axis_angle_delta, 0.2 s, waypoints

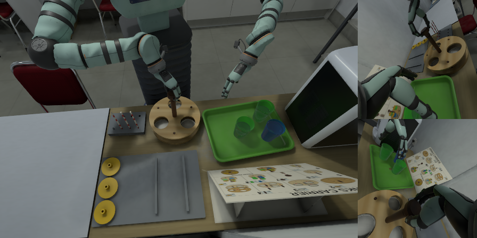R 389 -46 223, -2 0 -100, 92 39 -2, 34, tips 13 16 104, 20 64 105, 5 63 105. L 432 197 204, 0 0 -100, -49 87 0, 81, tips 13 10 103, 18 -89 104, 3 -89 105. Base. Camera 829 -149 756, -51 14 -85, 34 94 -4

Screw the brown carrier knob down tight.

right position: 0.0 0.1 0.2; rotation: -0.01 -0.05 -1.00 18.0; gripper: 2.0; thumb: 0.2 1.9 -0.5; index: -0.2 -1.3 -0.3; middle: 0.0 -1.1 -0.3
left position: 0.0 0.1 0.0; thumb: 0.0 0.0 0.0; index: 0.0 0.0 0.0
base: 0.0 0.0 0.0
